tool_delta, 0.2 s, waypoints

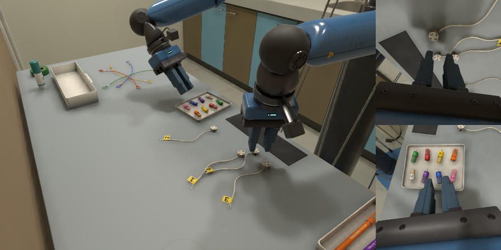R -13 355 700, 53 74 -41, -61 0 -79, 17. L 149 363 447, 0 99 17, -100 0 2, 21. Camera 408, -1 57 82, 100 2 0

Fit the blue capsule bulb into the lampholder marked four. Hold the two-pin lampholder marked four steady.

R500501518500505500500 L502500514500500501500
